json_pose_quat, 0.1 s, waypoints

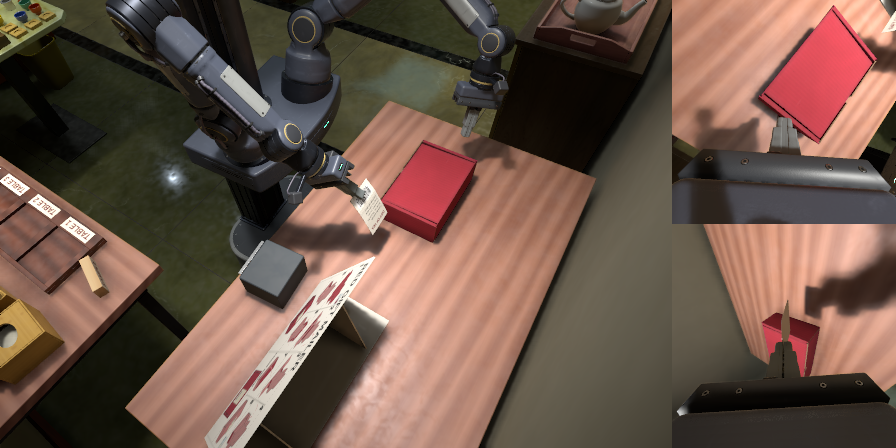R 436 -214 184, 59 30 -75, -79 1 -62, 0. L 573 126 141, 0 -41 -91, -84 -50 22, 0. Base. Camera 739 -731 955, -33 45 -83, 86 50 -7
{"right": {"position": [0.436, -0.214, 0.184], "rotation": [0.329, -0.692, 0.629, -0.127], "gripper": 0.000}, "left": {"position": [0.573, 0.126, 0.141], "rotation": [0.183, 0.859, -0.467, 0.100], "gripper": 0.000}, "base": [0.000, 0.000, 0.000]}

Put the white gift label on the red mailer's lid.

{"right": {"position": [0.471, -0.168, 0.183], "rotation": [0.321, -0.708, 0.619, -0.110]}, "left": {"position": [0.573, 0.126, 0.142]}, "base": [-0.001, 0.001, -0.001]}
